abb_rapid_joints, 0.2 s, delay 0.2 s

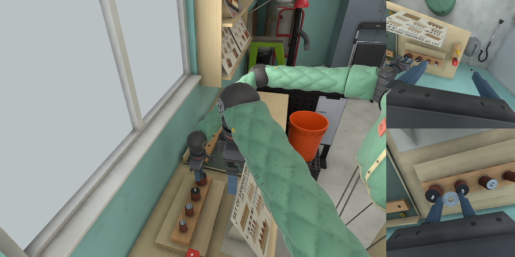R joints 83 24 -100 90 -97 77 -110, 814 6 199, 0 0 -100, 5 100 0, 39. L joints 105 64 -83 121 106 -104 60, 619 318 584, 0 0 -100, 0 100 0, 110. Torso joints 862. Base. Camera 581 770 1058, 25 -77 -59, -96 -26 -6
T_ROB_R: MoveAbsJ [83.4,24.0,-99.8,89.5,-96.5,77.3,-110.3], vmax, fine, tool0;
T_ROB_R: g_MoveTo 39.0;
T_ROB_L: MoveAbsJ [105.2,63.9,-82.9,121.1,106.4,-104.0,59.7], vmax, fine, tool0;
T_ROB_L: g_MoveTo 110.0;
Set_torso [862.0];
Set_base [0.0,0.0,0.0];

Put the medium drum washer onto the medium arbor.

T_ROB_R: MoveAbsJ [81.3,19.6,-100.2,84.1,-97.8,75.6,-110.8], vmax, fine, tool0;
T_ROB_R: g_MoveTo 31.2;
T_ROB_L: MoveAbsJ [105.3,63.8,-82.9,121.2,106.4,-104.0,59.9], vmax, fine, tool0;
